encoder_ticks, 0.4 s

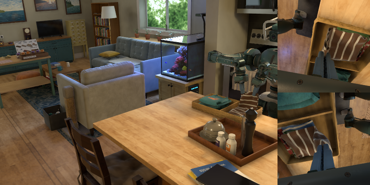R joints 100 36 -91 112 102 -80 -15, 397 -64 151, 0 21 -98, -100 -3 0, 2. L joints 95 29 -86 111 98 -82 -6, 390 22 154, 1 -22 -98, 100 2 0, 3. Torso joints 458. Base. Camera 2132 935 843, -58 -74 -33, -77 63 -5
3180,2455,1011,3328,3206,1142,1876,2,3134,2379,1070,3311,3163,1118,1975,3,458,0,0,2048

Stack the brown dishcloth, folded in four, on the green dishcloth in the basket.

3144,2406,1014,3170,3263,1098,1772,0,3099,2345,1073,3163,3216,1086,1866,0,458,0,0,2048
